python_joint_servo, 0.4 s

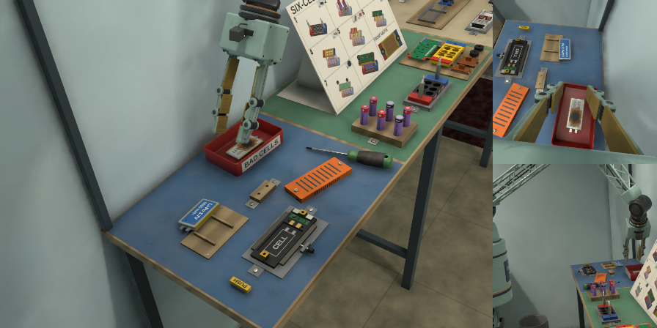R joints 18 55 92 -142 -51 45, 840 -92 102, 0 51 -86, 100 -4 -3, 59. Torso joints 220. Base. Camera 186 601 771, 52 -58 -63, -78 -61 -8
arm.servo_j([0.314, 0.963, 1.600, -2.470, -0.885, 0.791])
arm.gripper.move(0.059)
torso.move(0.220)
base.move(0.000, 0.000, 0.000)

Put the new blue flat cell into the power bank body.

arm.servo_j([0.268, 1.026, 1.597, -2.360, -1.032, 0.694])
arm.gripper.move(0.062)
